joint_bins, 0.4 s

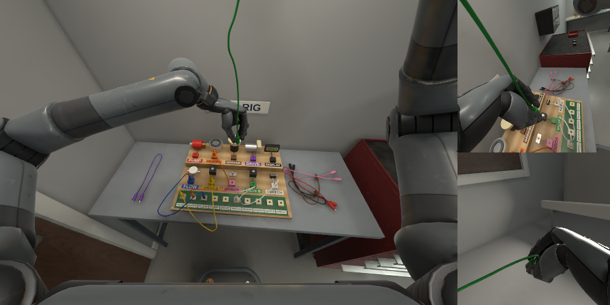R joints 78 46 -9 112 69 -58 1, 526 -25 772, 73 53 -43, 1 62 79, 3, tips 16 35 123, 24 56 124, 6 53 124, -14 43 56. L joints 71 59 -55 120 96 -58 27, 484 -28 315, -28 -20 -94, -59 81 1, 8, tips 16 -32 124, 24 -57 124, 6 -55 125, -13 -40 67. Torso joints 750. Base. Head 0 49. Camera 129 0 643, 66 0 -75, 0 -100 0

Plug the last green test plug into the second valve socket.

127 128 128 129 128 128 128 0 127 128 129 128 128 128 128 128 128 128 128 128 128 128 128 128 128 128 128 0 129 115 124 127 136 126 128 129 125 128 128 126 128 128 128 128 128 128
